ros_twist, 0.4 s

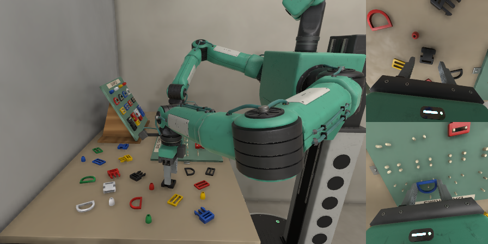R 527 -159 42, 0 0 -100, -1 100 0, 49. L 530 205 40, 0 0 -100, -25 -97 0, 59. Base. Camera 493 850 453, 0 -95 -33, -100 -1 2

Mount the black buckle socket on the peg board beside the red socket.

right_twist: {linear: {x: -0.001, y: 0.003, z: -0.036}, angular: {x: 0.00, y: 0.00, z: 0.00}}
right_gripper: {position: 0.039}
left_twist: {linear: {x: -0.001, y: 0.003, z: -0.055}, angular: {x: 0.00, y: 0.00, z: 0.00}}
left_gripper: {position: 0.059}
cmd_vel: {linear: {x: 0.000, y: 0.000}, angular: {z: 0.000}}
